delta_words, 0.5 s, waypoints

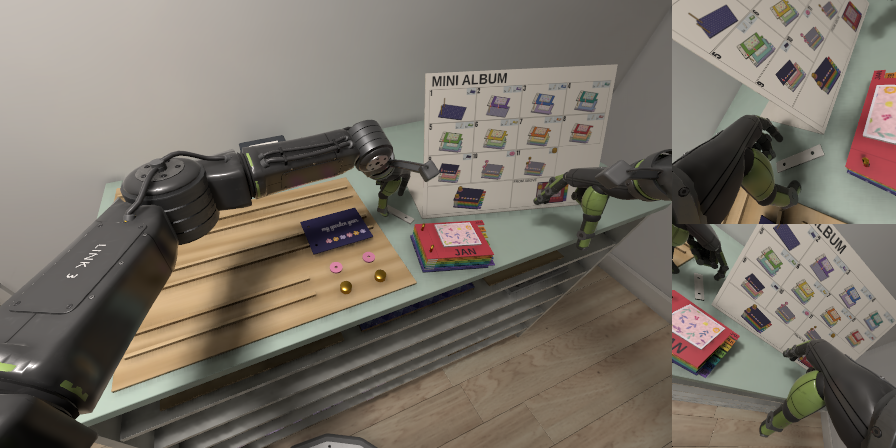R 411 379 379, 1 100 0, -9 0 100, 96, tips 15 -12 123, 23 104 125, 6 106 126, -10 40 66, -22 39 59. L 130 446 501, 5 100 -1, -54 2 -84, 43, tips 15 -7 119, 15 -87 120, 6 -44 74, -10 -40 66, -21 -39 59. Base. Head 6 46. Camera 1276, 0 72 70, 100 0 0

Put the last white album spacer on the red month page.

R right 0t500500501i500502500m500500500r500500500l500500500 L right 2 down 2 cw 6 tipleft 1 open 1t500500500i500500500m500500500r500500499l501500499 B500500500
